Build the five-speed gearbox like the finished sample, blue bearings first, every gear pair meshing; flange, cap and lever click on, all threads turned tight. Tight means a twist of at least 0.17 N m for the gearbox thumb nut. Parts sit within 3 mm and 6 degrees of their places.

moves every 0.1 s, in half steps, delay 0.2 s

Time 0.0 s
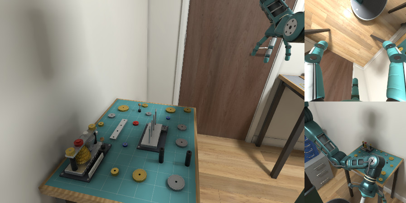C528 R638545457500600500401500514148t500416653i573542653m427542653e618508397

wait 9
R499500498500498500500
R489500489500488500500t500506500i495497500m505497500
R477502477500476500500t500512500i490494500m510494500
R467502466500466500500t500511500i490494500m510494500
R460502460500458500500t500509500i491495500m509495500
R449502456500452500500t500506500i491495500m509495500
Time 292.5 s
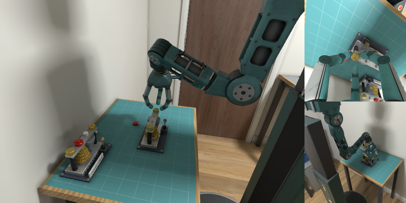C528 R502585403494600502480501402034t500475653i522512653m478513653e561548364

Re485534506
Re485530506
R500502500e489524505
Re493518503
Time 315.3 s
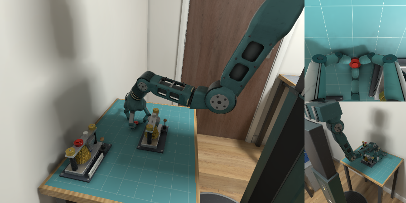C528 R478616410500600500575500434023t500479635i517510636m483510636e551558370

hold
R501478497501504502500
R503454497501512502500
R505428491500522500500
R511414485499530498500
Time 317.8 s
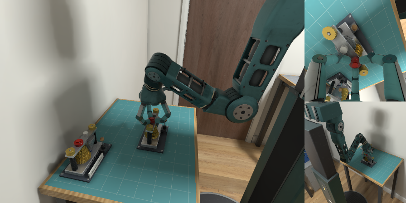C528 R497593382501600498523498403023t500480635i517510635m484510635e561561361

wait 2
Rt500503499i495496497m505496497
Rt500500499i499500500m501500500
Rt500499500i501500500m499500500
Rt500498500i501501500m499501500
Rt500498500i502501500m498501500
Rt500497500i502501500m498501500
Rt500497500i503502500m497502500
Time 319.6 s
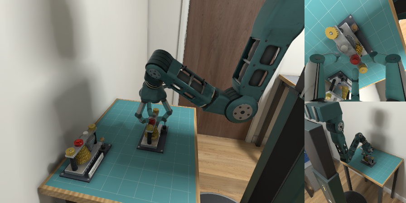C528 R497589382500600500523499403035t500474636i522513636m478513636e560561361

hold
hold
Rt500514505i490494503m510495503
Rt500510511
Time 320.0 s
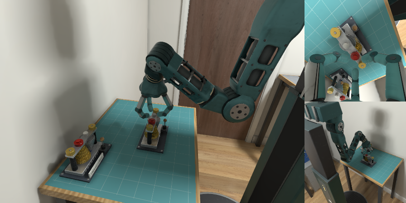C528 R497585383500600500523500403035t500474636i522513636m478513636e558560361

Rt500511509i490494503m510494503
Rt500516502i490494502m510494502
Rt500514499i490494501m510494501
Rt500510499i490494501m510494501
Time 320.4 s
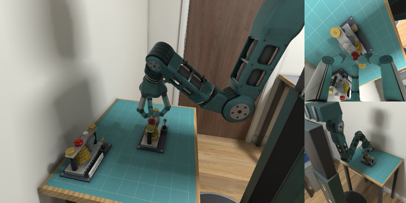C528 R497585383500600500523500403013t500486646i513507640m487508640e558560361

Rt500503501i490494500m510494500
Rt500503500i492496501m508495501
Rt500503499i495497502m506497502
Rt500503500i497498503m503498503
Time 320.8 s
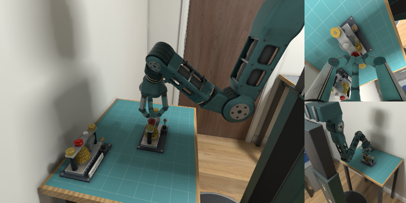C528 R497585383500600500523500403000t500493649i507504645m493504645e558560361

Rt500501501i499499503m501499503
Rt500499502i500500504m500500504
Rt500500501
R498504501
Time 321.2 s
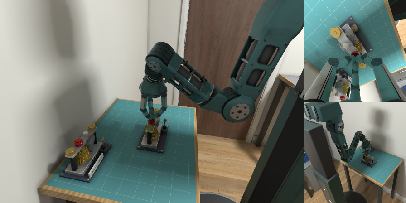C528 R497585383500600500523500403000t500492652i507504651m493504650e558560361

R498510501
R500514500
R500514500
R500516500
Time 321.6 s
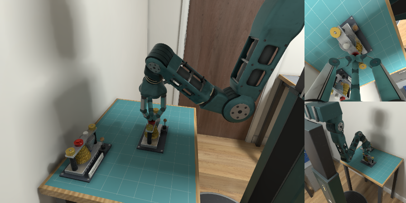C528 R497587383500600500523500403002t500491653i508504653m492504653e559560361

R500522500i499499499
R500526500i498499499m501499499
R500528500t500502499
R500530500i497498500m502499500
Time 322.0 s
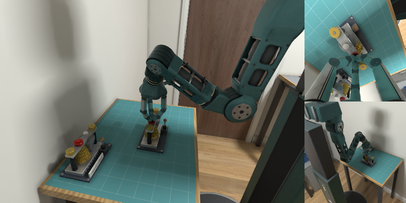C528 R497587383499600500523501403002t500491653i508505652m492504652e559560361

R500526500t500502499i496498501
R500518500
R500510500
R498500501t500501500i499500500m501499500
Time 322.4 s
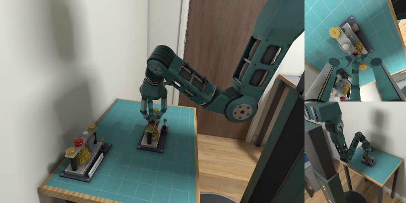C528 R497587383499600500523501403002t500491653i508504652m492505652e559560361

R498494501
R500492500t500501500i500500499
hold
hold
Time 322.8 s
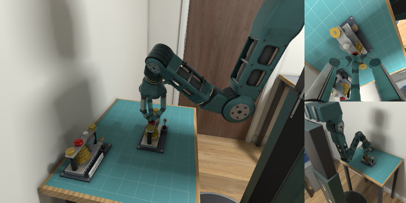C528 R497586383500600500523500403002t500491653i508504653m492505653e559560361

hold
R498504501t500497497i506503494m494503494
R497508499t500487488i515509485m485509485
R499518498t500485485
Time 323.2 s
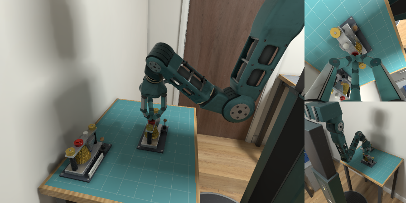C528 R497586383500600500523500403002t500491653i508505652m492504653e558560361

R502528499t500486488i511506490m489506490
R502534499t500492495
R500534500
R500522500
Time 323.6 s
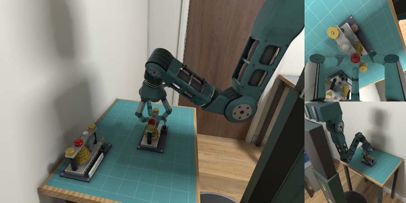C528 R497590383500600500523500403032t500476638i521512637m479512637e560561361

hold
Rt500501499
hold
Rt500505499i498499500m502499500
Rt500506499i496498500m504498500
Rt500505500
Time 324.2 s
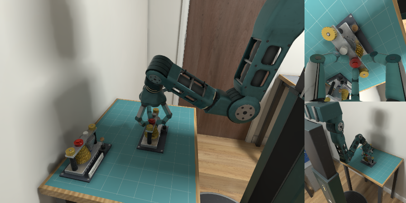C528 R497594383500600500523500403035t500474637i522513636m478513636e562561361

Rt500501500i496498500m504498500
Rt500498500i496498500m504498500
Rt500499500i499500500m501500500
Rt500501499i499499499m501499499
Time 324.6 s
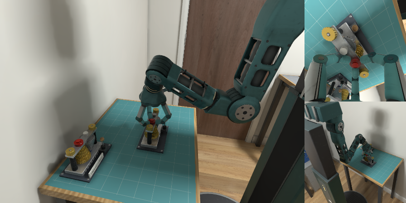C528 R497594383500600500523500403026t500479637i518511636m482511637e562561361

R500498500
R499496503
hold
R500494500
hold
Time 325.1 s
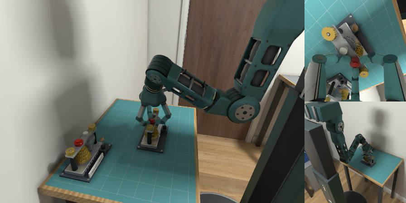C528 R497594383500600500523500403026t500478636i518510637m482510637e562561361

Rt500501500i498499499m502499499
hold
Rm502499499
hold
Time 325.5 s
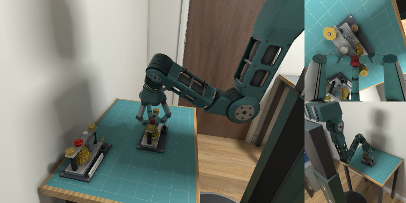C528 R497593383500600500523500403024t500479636i517510636m483510636e562561361

Rt500498500i501501500m499501500
R500498500t500494500i505503500m495503500
Rt500491500i508505500m492505500
R500494500m492504500
R500478500
R501460502
R510440509i501501500
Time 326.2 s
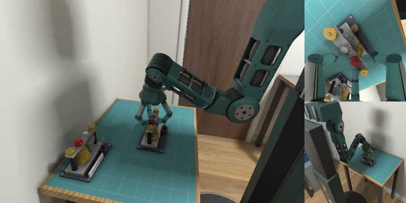C528 R497592383500600500523500403040t500471636i524514636m476514636e562561361

R525430518
R547444535
R564464550
R575476556
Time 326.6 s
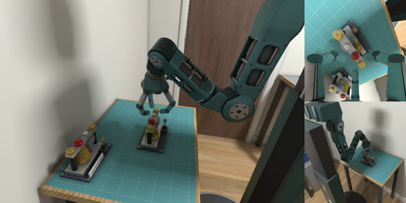C528 R499581384500600500523500403044t500470636i526515636m474515636e558560362

R571480553
R556486542
R537490528
R519496514
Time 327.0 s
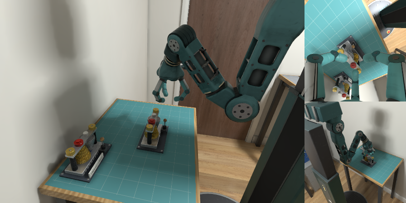C528 R514574395500600500523500403044t500470636i526515636m474515636e564561363

hold
hold
hold
hold
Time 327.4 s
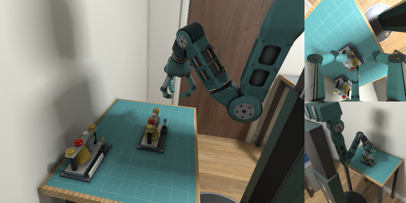C528 R519573399500600500523500403044t500470636i526515636m474515636e567561362

hold
hold
hold
hold
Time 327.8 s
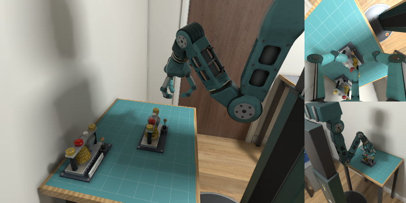C528 R519573399500600500523500403044t500470636i526515636m474515636e567561362

hold
hold
hold
hold
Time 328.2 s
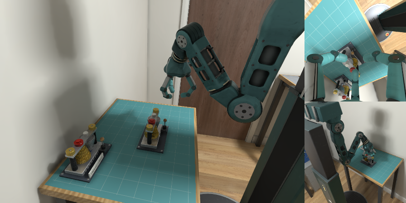C528 R519573399500600500523500403044t500470636i526515636m474515636e567561362

done
